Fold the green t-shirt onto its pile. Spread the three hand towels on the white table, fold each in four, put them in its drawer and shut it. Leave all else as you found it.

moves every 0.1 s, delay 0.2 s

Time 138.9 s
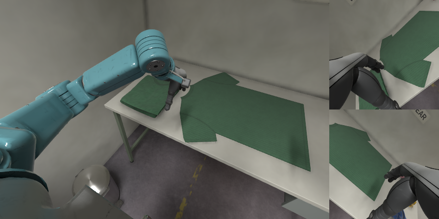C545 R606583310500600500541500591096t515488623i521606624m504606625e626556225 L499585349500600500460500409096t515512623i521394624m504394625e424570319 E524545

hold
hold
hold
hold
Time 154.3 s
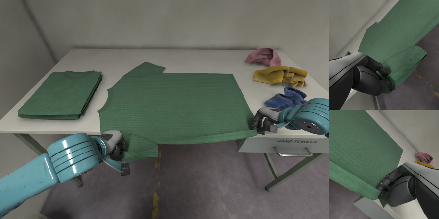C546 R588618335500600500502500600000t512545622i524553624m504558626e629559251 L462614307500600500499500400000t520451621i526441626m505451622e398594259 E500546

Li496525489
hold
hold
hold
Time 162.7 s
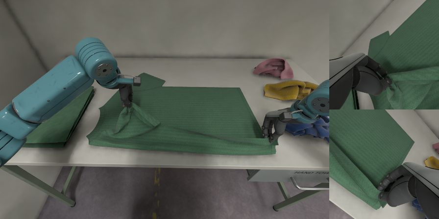C546 R590612320499594466502534594000t512545622i524553625m504558626e629556252 L466594342500599483499483401000t522450621i523439627m505453621e410569288 E500546

R500500482 L500500482 B517500499
R500500482 L500500483 B517500499
R501500483 L500500483 B517500500
R501500483 L500500483e494500497 B517500500
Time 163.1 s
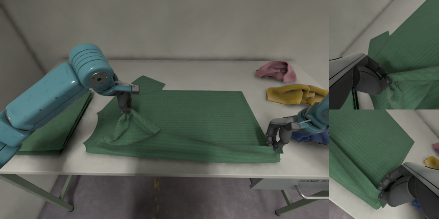C546 R590613313499594466502534594000t512545622i524553625m504558626e631553246 L466594335500599483499483402000t522450621i523439627m505453621e407571286 E500546

R500500483 L500501483 B516500500
R500500483 L500500483 B516500500
R500500484 L500500484 B515500500
R500500485 L500500485 B515500500
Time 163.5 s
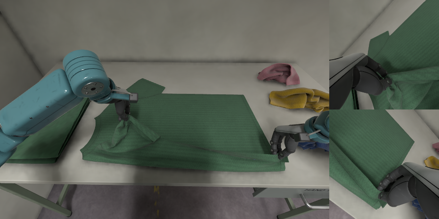C546 R590612305499594466502535594000t512545622i524553625m504558626e633549241 L466594327499598483499483402000t522450621i523439627m505453621e405571284 E500546

R500500484 L500500485 B515500500
R500500485 L500499485 B514500500
R500500486 L500500486 B513500500
R500500486 L500500486 B513500500
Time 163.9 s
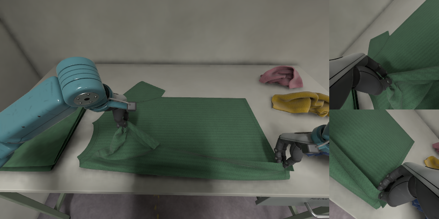C546 R590612299499594465502535594000t512545622i524553625m504558626e635545236 L466594321500598483499483402000t522450621i523439627m505453621e403573283 E500546

R500500487 L500500487 B513500500
R500500488 L500500488 B512500500
R500500489 L500500489 B511500500
R500500489 L500500489 B510500500
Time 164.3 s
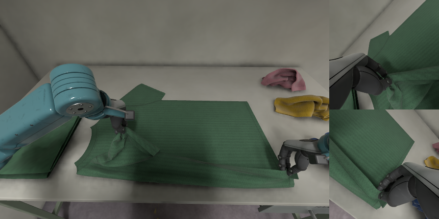C546 R590612294499594465502535594000t512545622i524553625m504558626e635541232 L466594316500598483499483402000t522450621i523439627m505453621e403574282 E500546

R500500490 L500500490 B509500500
R500500491 L500500491 B509500499
R500500492 L500500491 B508500499
R500500493 L500500493 B507500500
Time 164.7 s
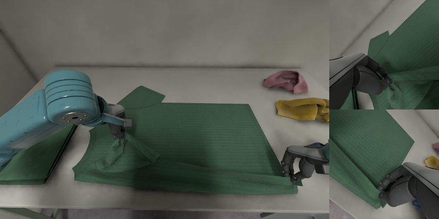C546 R590612289499594465502535594000t512545622i524553625m504558626e636538228 L466594310500598483499483402000t522450621i523439627m505453621e402575281 E500546

R500500493 L500500494e498498500 B506500500
R500500494 L500500494e497496500 B505500500
R500500495 L500500495e498497500 B505500500
R500500496 L500499496e499498500 B504500500
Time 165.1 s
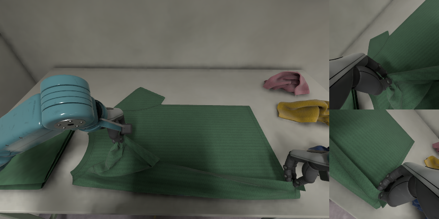C546 R590612286499594465502535594000t512545622i524553625m504558626e636536227 L466594308499598482499482402000t522450621i523439627m505453621e402575281 E500546

R500500497 L500500498e499499500 B503500500
L500500498e499499500
hold
hold
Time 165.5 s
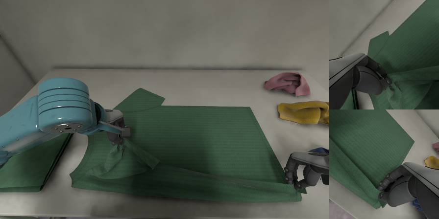C546 R590613284499594465502535594000t512545622i524553625m504558626e636535225 L466594306499598483499483402000t522450621i523439627m505453621e401574281 E500546

hold
R500500500
hold
E499510
E499529
E499546
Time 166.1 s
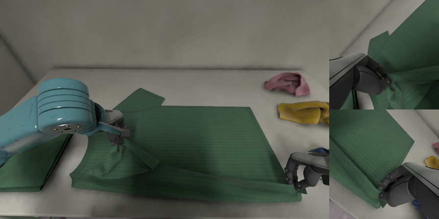C546 R590613284499594465502535594000t512545622i524553625m504558626e636535225 L466594306499598482499482402000t522450621i523439627m505453621e401574281 E500546

E500545
hold
hold
hold
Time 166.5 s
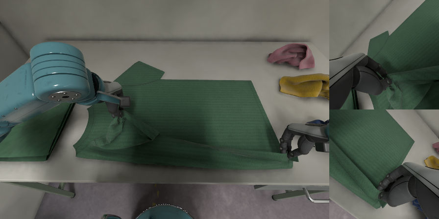C555 R590609286499594465501535594000t512545622i524553625m504558626e636532228 L466591308499598482499482402000t522450621i523439627m505453621e401571283 E500554

hold
hold
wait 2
R500501502498500500500 L500504505497500500500
R500501504495500500500 L500508510494500500500e498495502
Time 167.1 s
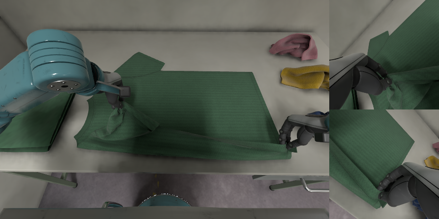C557 R590608287499594465501535594000t512545622i524553624m504558626e636531228 L466590308499598482499482402000t522450621i523439627m505453621e401570284 E500557

R500502505494500500500 L500512513492500500500e496490503
R501502505494500500500 L500513515492500500500e496488504
R500502505495500500500 L501514516492500500500e498489505
R500502506495499500500 L501515517492500500500e500489505
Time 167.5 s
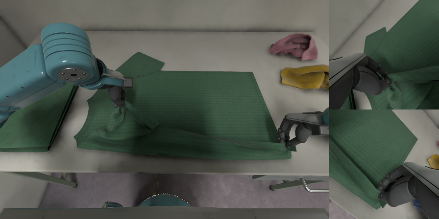C557 R590609288499591459501541591000t512545622i524553625m504558626e636534231 L466593312499596474499474404000t522450621i523439627m505453621e400568284 E500557

R501503506494499500500 L500515516492499500500e501490505
R500503506494500500500 L500515514492500499500e503496504
R500504506494500500500 L501515512492500499500e506501504
R501504506495500500500 L501516511492500500500
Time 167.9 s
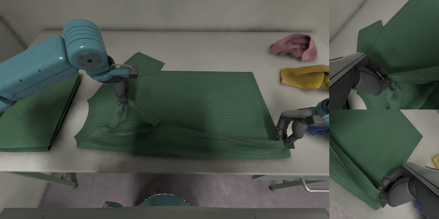C557 R590610291499588452501548588000t512545622i524553625m504558626e635538236 L466600319499592462500462408000t522450621i523439627m505453621e400563287 E500557

R501504506494500500500 L500516511493500500500
R500504506494500500500 L500517510492500500500
R500505506494500500500 L500517509492500500500
R500505505494500500500 L501515508492500500500
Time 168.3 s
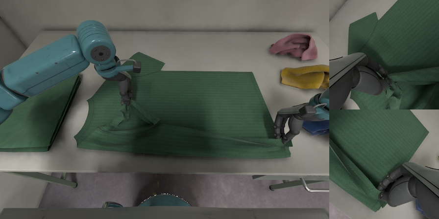C557 R590611293499583444501556583000t512545622i524553625m504558626e634543241 L467606323500587451499451413000t521450621i523439627m505453621e403564288 E500557

R501504504494500500500 L501513507492500500500
R500503503495500500500 L500510506493500500500
R500502502497499500500 L500505503496500500500
hold
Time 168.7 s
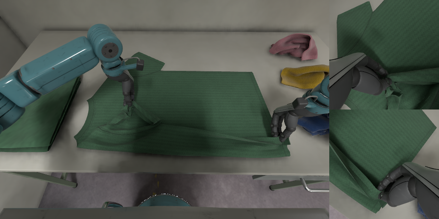C557 R590613294499578437501563578000t512545622i524553625m504558626e633548246 L467612326500580440499440420000t521450621i523439627m505453621e408566290 E500557

L500500500t498480489
hold
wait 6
Rt506521490i496485493m501488495 Lt497483491i496524490m500499500
Rt505509496i497493497m501493497 Lt496496498i497515494m500495502
